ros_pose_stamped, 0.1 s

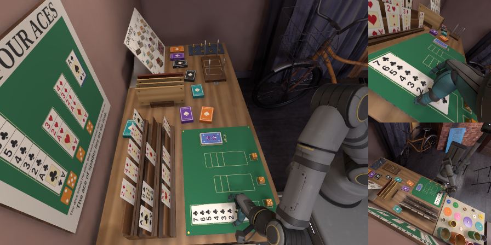R 423 58 844, 31 0 -95, 0 -100 0, 45, tips 13 0 105, 13 78 106, 5 36 61. Base. Camera 560 235 1524, 1 -64 -77, -100 4 -4
pose: {position: {x: 0.4233, y: 0.0582, z: 0.8439}, orientation: {x: -0.988, y: -0.001, z: -0.157, w: 0.000}}
gripper: {position: 0.0446}
thumb: {thumb_x: 0.0125, thumb_y: -0.0002, thumb_z: 0.1048}
index: {index_x: 0.0127, index_y: 0.0775, index_z: 0.1055}
middle: {middle_x: 0.0052, middle_y: 0.0364, middle_z: 0.0615}
base: {forward: 0.0000, left: 0.0000, turn_left: 0.000}

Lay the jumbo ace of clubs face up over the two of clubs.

pose: {position: {x: 0.4243, y: 0.0580, z: 0.8467}, orientation: {x: -0.987, y: -0.001, z: -0.159, w: 0.000}}
gripper: {position: 0.0437}
thumb: {thumb_x: 0.0125, thumb_y: 0.0013, thumb_z: 0.1048}
index: {index_x: 0.0128, index_y: 0.0782, index_z: 0.1054}
middle: {middle_x: 0.0052, middle_y: 0.0365, middle_z: 0.0616}
base: {forward: 0.0002, left: 0.0002, turn_left: 0.000}
